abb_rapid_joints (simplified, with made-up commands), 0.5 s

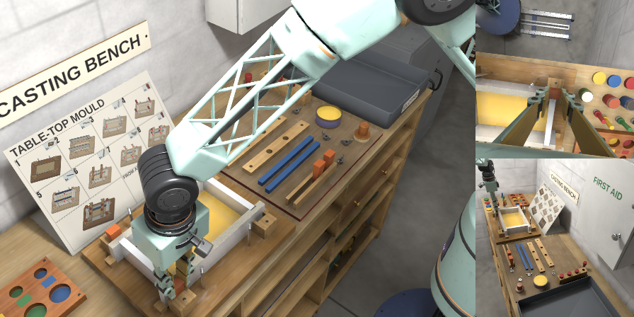R joints -55 40 95 -6 42 60, 530 666 119, 8 0 -100, 2 100 0, 28. Torso joints 131. Camera 85 977 996, 47 -54 -70, -76 -65 0
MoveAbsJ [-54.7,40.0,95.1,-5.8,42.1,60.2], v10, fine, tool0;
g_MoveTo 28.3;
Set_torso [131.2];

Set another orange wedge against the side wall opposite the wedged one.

MoveAbsJ [-54.7,39.8,95.2,-5.8,42.3,60.2], v10, fine, tool0;
g_MoveTo 39.6;
